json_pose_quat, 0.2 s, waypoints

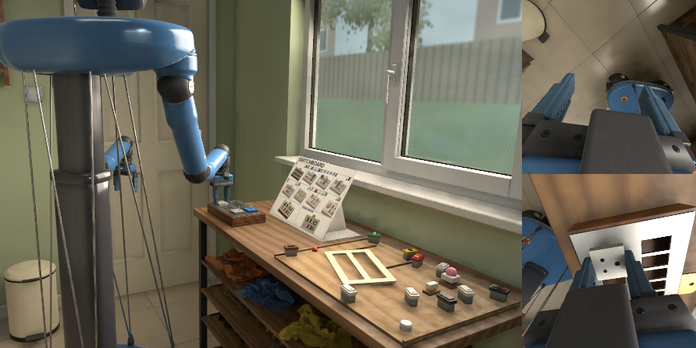R 582 -138 60, 0 0 -100, 78 -63 0, 44. L 535 350 77, 0 0 -100, 0 -100 0, 94. Base. Camera -1141 -968 548, 92 34 -18, 35 -94 2
{"right": {"position": [0.582, -0.138, 0.060], "rotation": [0.000, -0.903, -0.431, 0.002], "gripper": 0.044}, "left": {"position": [0.535, 0.350, 0.077], "rotation": [0.000, -1.000, 0.000, 0.000], "gripper": 0.094}, "base": [0.000, 0.000, 0.000]}

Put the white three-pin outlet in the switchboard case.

{"right": {"position": [0.583, -0.137, 0.062], "rotation": [0.000, -0.901, -0.434, 0.002], "gripper": 0.055}, "left": {"position": [0.535, 0.350, 0.076]}}
